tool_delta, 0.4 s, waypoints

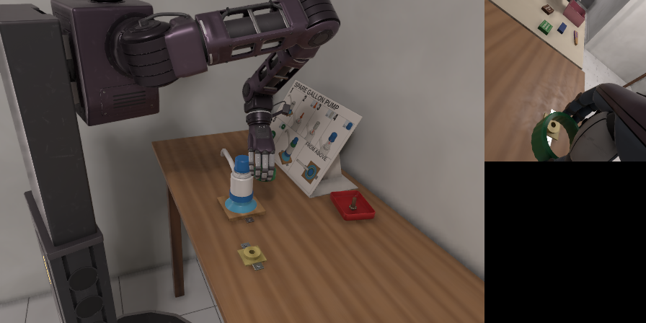R 73 464 834, 0 100 0, 12 0 -99, 49, tips 13 8 105, 18 70 105, 3 69 105, -11 63 103, -23 65 92. Base. Camera 637, 2 47 88, 100 -3 0

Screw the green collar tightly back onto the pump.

R474449474500500464485t501514499i500490499m500495499r500500500l500500500 B500500500
